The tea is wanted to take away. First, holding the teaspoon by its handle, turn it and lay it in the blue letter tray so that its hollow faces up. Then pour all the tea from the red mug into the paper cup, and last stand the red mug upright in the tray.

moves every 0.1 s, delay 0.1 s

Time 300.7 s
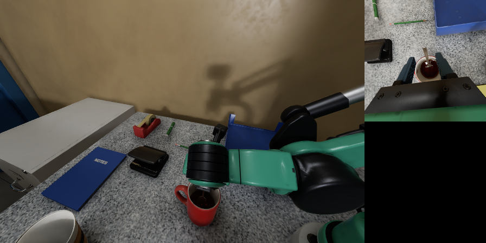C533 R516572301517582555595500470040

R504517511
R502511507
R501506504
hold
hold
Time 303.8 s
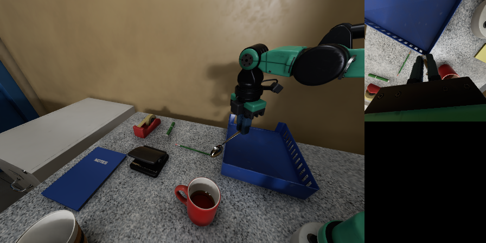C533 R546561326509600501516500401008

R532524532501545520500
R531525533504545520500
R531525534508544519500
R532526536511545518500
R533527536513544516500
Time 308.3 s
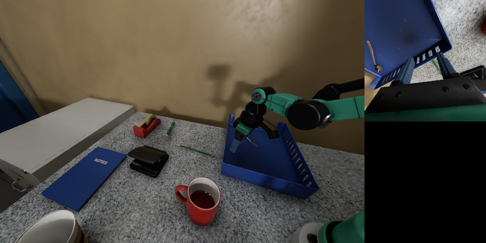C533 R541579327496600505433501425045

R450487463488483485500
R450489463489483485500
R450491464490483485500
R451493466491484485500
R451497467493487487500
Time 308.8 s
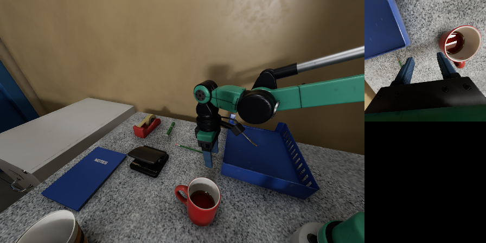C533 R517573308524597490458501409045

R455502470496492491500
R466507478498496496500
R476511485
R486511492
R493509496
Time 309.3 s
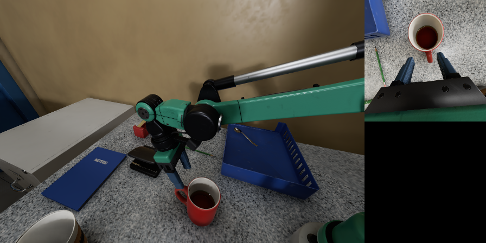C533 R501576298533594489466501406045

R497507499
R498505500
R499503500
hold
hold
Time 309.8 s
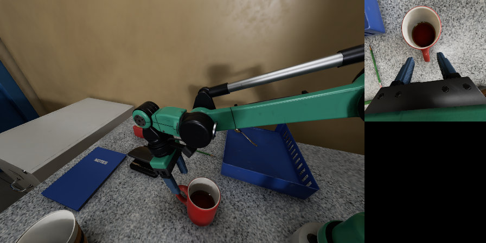C533 R500579298532594489465500406045

hold
R500513500
R500526501499501500500
R500535501
R500536501
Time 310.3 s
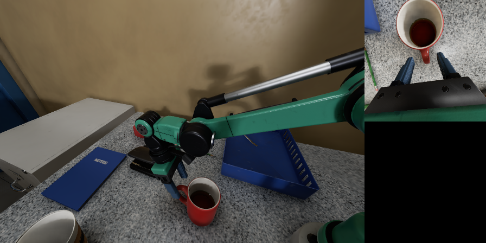C533 R500587298532594487465500406045

R500530500
R500521500
R500510500
hold
hold
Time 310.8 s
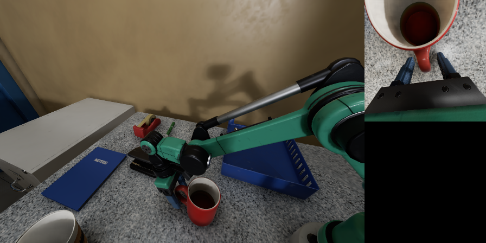C533 R500597298532594487465500406045

R500500500500501501460
R500500500500501501460
R500500500500500500460
R500500500500500500465
hold
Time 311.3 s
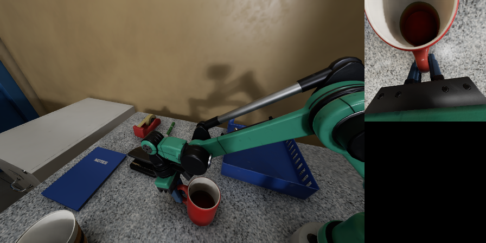C533 R500597298532594487464500407014

R500500500500500500500
hold
hold
hold
hold
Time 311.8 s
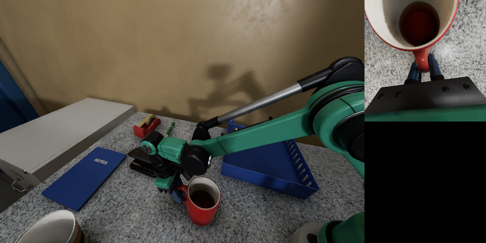C533 R500597298532594488464500407014

R499493500
R496487500
R488482502499501499500
R479480504500504499500
R473482509500514499500
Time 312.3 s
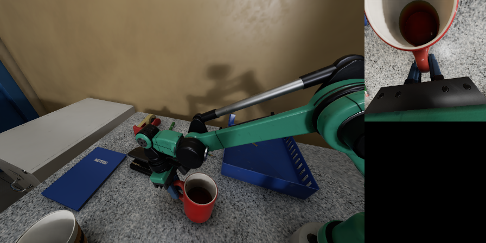C533 R495591299531594487462500408014

R471485513500524499500
R475489516500532499500
R480491516500535500500
R483492515500537500500
R484493513499537500500
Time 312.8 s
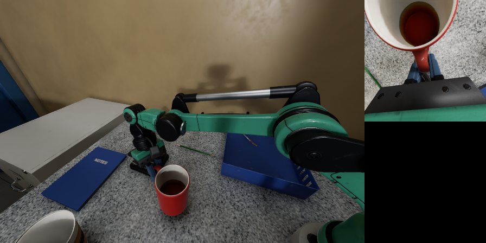C533 R483585306520594473420500440014

R485493511499537499500
R486493510500537499500
R487493507500537500500
R487493504499538500500
R487494501499537500500
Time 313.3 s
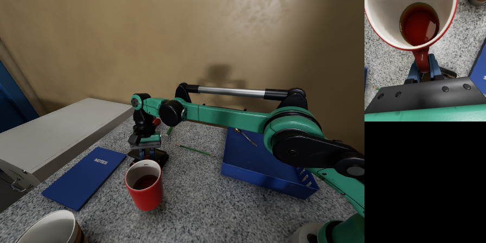C533 R476582310499594466400500501014

R486494500499537500500
R485494497499538500500
R485494495500537500500
R484495492501536502500
R482495491503536504500
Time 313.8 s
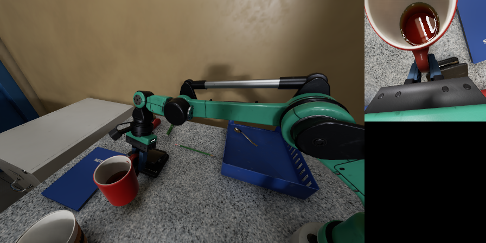C533 R468579309478594475422499562014

R481494490507535505500
R480493489510533506500
R479494490511529505500
R477495492510523504500
R478496494508515503500
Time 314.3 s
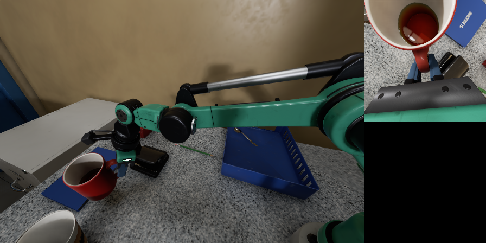C533 R458577304466594507466481592014

R481496496505509502500
R487497498
R491498499
R495499499
R498499499500500501500
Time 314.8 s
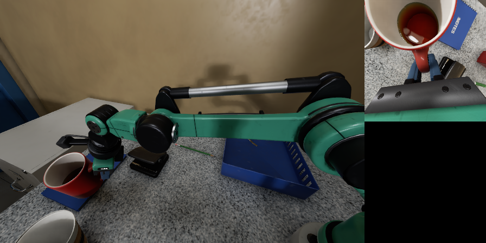C533 R451577303466593514474477594014

hold
hold
R494497501504495502500
R487494502509489503500
R480491501515481505500
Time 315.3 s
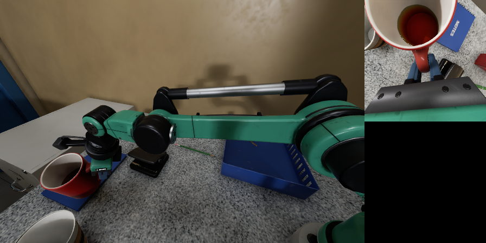C533 R449576303463591517468471590014

R474489499519475507500
R467487496522468511500
R462485492524463514500
R461484487523460518500
R464485484520460520500
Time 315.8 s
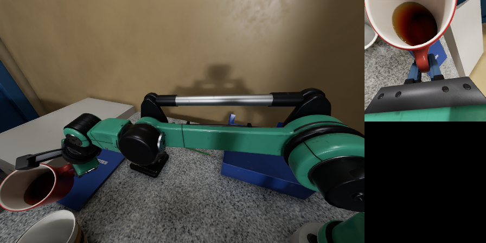C533 R432570300435574520438434543014

R470486482516463522500
R476488481513468523500
R483489482511472524500
R489489483509476525500
R495489486506481526500
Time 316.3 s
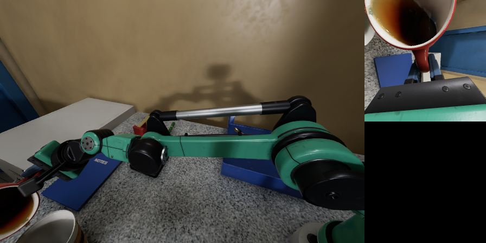C533 R421564291409540490461408493014

R499489489504486526500
R504489492504490526500
R507488494503493526500
R510488496502496526500
R512488498502498526500
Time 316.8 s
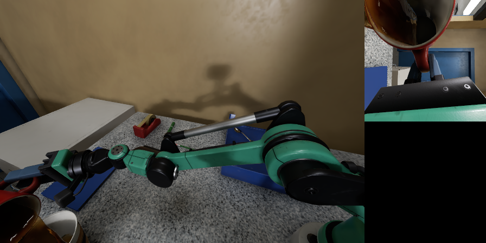C533 R423559287403498475507402482014

R511490499502500521500
R508493500501500516500
R505496500500500509500
hold
hold
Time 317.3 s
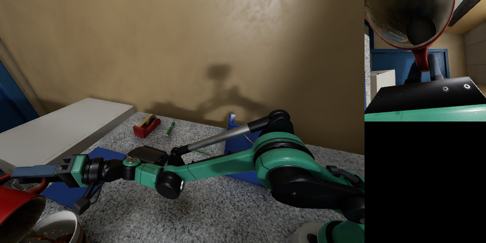C533 R427556287406476475530407480014

hold
hold
hold
hold
hold
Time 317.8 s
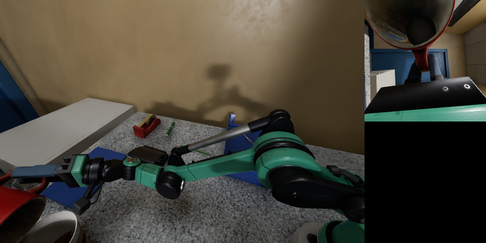C533 R427556287406476475530407480014

hold
hold
hold
hold
hold
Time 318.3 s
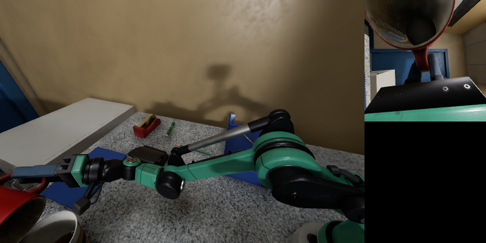C533 R427556287406476475530407480014

hold
hold
hold
R508498502499499492500
R518497505498499484500
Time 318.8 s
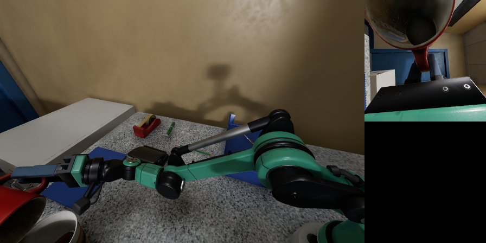C533 R428555287406479474526406480014

R531496510497500475500
R541496515497500468500
R551497520496500462500
R559499524496500456500
R561501525496498455500
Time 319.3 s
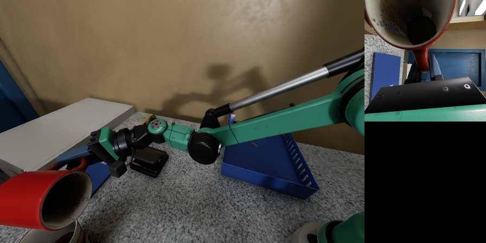C533 R450554295410534473469406484014

R559502525497494455500
R551503523500486457500
R545504521502479460500
R537504516505473465500
R533504513508468468500
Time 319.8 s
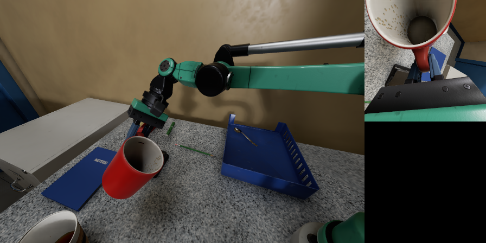C533 R475556306464584459421449465014

R533505512511464470500
R534506511513463474500
R536506510513462480500
R539506510513458484500
R543507509509456491500
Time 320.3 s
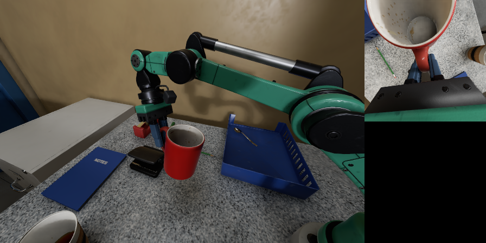C533 R493560312525594479451494413014

R545508508505454496500
R550509508501453498500
R552510509500453499500
R556512510499453499500
R558514511499453499500
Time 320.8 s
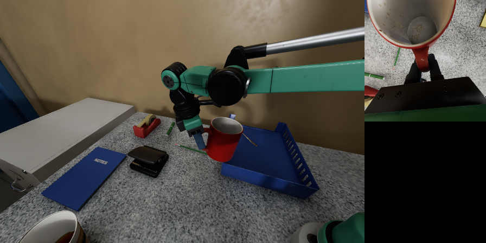C533 R519565316532594510529500404014

R559517514500456499500
R559519517500460499500
R556523521500468499500
R551527524500477499500
R543532526500487499500
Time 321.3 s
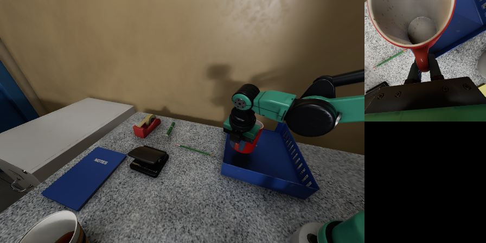C533 R548576325520594526579500438014

R536536526501494499500
R524535519
R512529510
R504521505
R501512502500499499500
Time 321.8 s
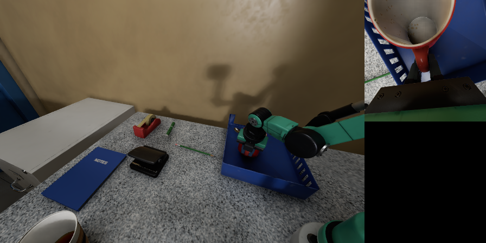C533 R559592333520594527582500442014

R499508500
R499506500
hold
R500502500
hold
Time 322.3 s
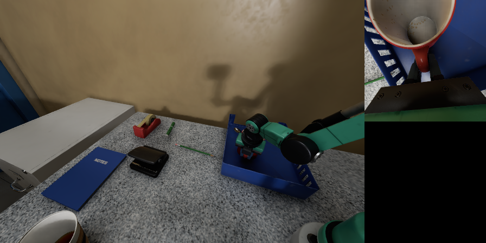C533 R559595333521594528582499443014

hold
hold
R500502500499500501528
hold
hold
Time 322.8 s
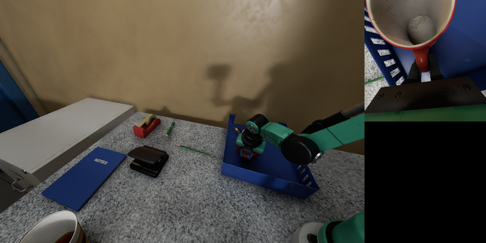C533 R559595333521594529582500443014

hold
hold
hold
hold
R500500500500500500500
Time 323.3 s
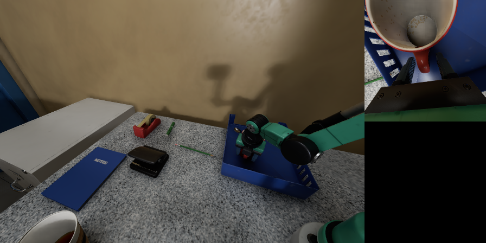C533 R559595333520594528582499443042

R499494499
R497483497
R496470495
R496457494
R496450494500500500517
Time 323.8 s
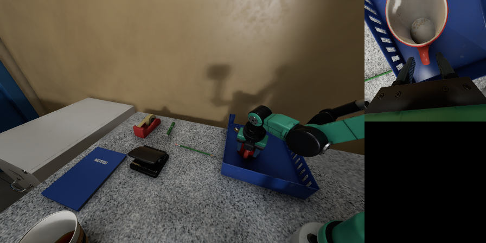C533 R558584331520594528582499443042

R497447495
R498454496500500500534
R499466498
R500478499
R500490500
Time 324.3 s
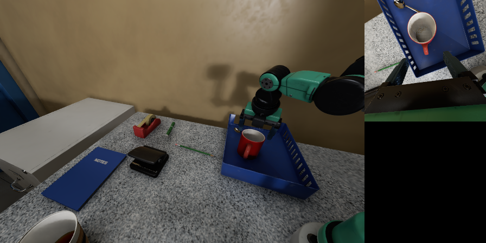C533 R557564330520594528582499443076

hold
hold
hold
hold
hold
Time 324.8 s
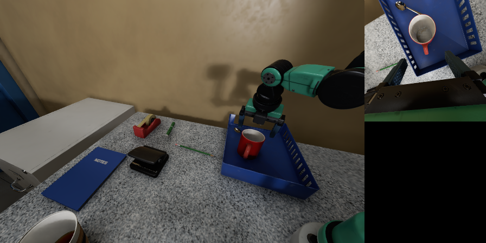C533 R557563330520594528582499443076

hold
hold
hold
hold
hold
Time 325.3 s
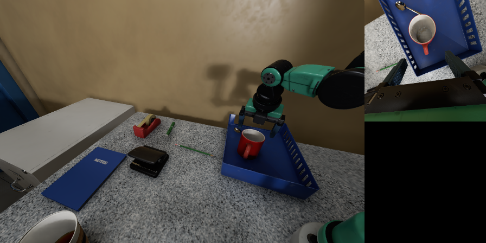C533 R557563330520594528582499443076

hold
hold
hold
hold
hold
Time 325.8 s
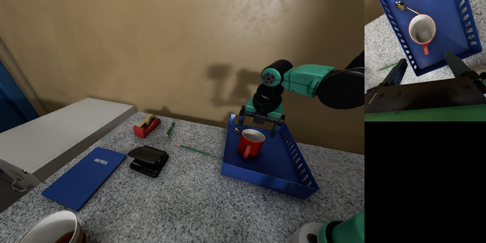C533 R557563330520594528582499443076

hold
hold
hold
hold
hold
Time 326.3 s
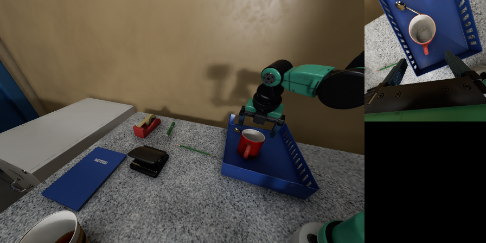C533 R557563330520594528582499443076

done
